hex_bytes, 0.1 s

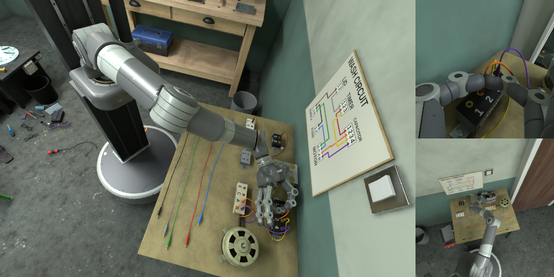R 356 683 148, 35 22 -91, -92 -7 -38, 0, tips 0 -12 159, 30 95 176, 0 7 161, -30 95 176. Base. Camera 760, 9 84 54, 99 -11 0

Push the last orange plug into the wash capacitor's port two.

800800800800800800FF1800800800800800800800800800800800800800800800
